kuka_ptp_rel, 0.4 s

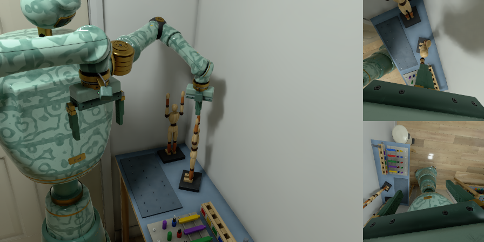R joints 123 17 -93 101 -94 109 -132, 348 -18 646, 0 1 -100, 0 -100 -1, 110. L joints 75 122 -92 125 111 -88 -22, 162 549 419, -4 6 -100, 79 61 1, 0. Torso joints 517. Base. Camera 964 -336 1080, -61 60 -51, 67 74 7

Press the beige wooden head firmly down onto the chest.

R: PTP_REL {A1 0.33, A2 0.11, A3 0.14, A4 -0.06, A5 0.15, A6 0.29, A7 -0.22}
L: PTP_REL {A1 3.96, A2 -1.20, A3 -11.57, A4 -5.81, A5 -5.12, A6 11.14, A7 -9.26}
L: GRIP(0.3)
SET_torso({t1 -2.5})
